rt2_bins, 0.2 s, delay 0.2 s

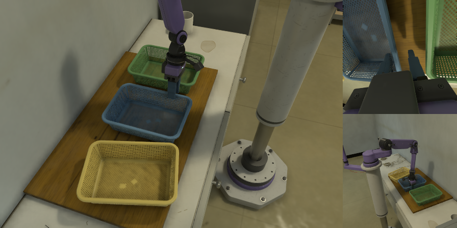R 335 -189 90, 16 17 -97, -69 -69 -23, 36. Camera 680 499 833, -29 -60 -75, -89 45 -1

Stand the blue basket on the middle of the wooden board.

0 128 128 128 128 128 128 156
